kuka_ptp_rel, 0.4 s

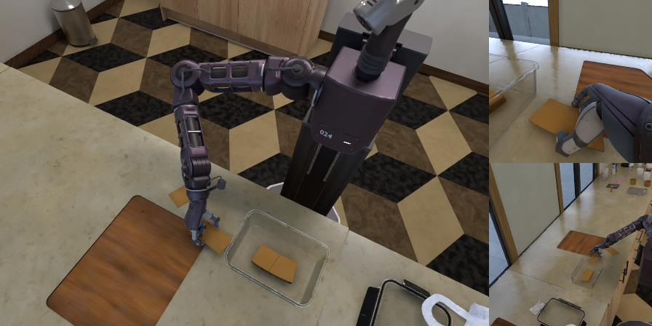R joints 64 73 -92 113 48 -22 80, 476 -209 17, 6 57 -82, 99 -11 -1, 33, tips 13 8 97, 13 71 98, 5 37 54, -9 34 49, -18 34 44. Torso joints 700. Camera 717 -17 841, -51 -22 -83, -46 88 5

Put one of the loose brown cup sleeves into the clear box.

PTP_REL {A1 3.61, A2 1.97, A3 -0.47, A4 1.37, A5 6.73, A6 -1.54, A7 -5.15}
GRIP(18.0)
SET_thumb({thumb_x -0.1, thumb_y 0.3, thumb_z -0.9})
SET_middle({middle_x 0.0, middle_y 1.0, middle_z -1.5})
SET_ring({ring_x 0.0, ring_y 0.9, ring_z -1.1})
SET_little({little_x -0.4, little_y 1.0, little_z -1.2})
